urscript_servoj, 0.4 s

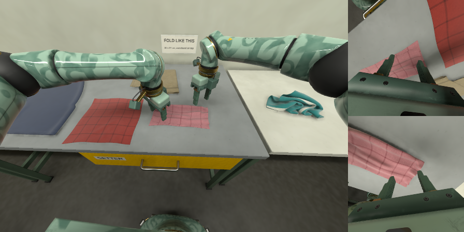R joints 114 11 -110 63 -98 99 -23, 598 -75 930, -6 1 -100, 65 -75 -5, 60. L joints 108 31 -95 106 119 -101 67, 504 105 923, 11 -1 -99, 63 77 6, 60. Torso joints 244. Base. Head 6 49. Camera 185 8 1275, 66 6 -75, 10 -100 0
servoj([1.9941, 0.1847, -1.9225, 1.0959, -1.7111, 1.7242, -0.4068]) # right
rq_move(116) # right
servoj([1.8784, 0.5392, -1.6656, 1.8432, 2.0844, -1.7620, 1.1617]) # left
rq_move(115) # left
set_torso([0.244])
set_base([0.000, 0.000, 0.0000])
set_head([0.0984, 0.8490])

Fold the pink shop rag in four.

servoj([1.9476, 0.0593, -1.9205, 0.9288, -1.7067, 1.7542, -0.2142]) # right
servoj([1.8886, 0.4544, -1.7079, 1.8309, 2.0007, -1.6853, 1.4520]) # left
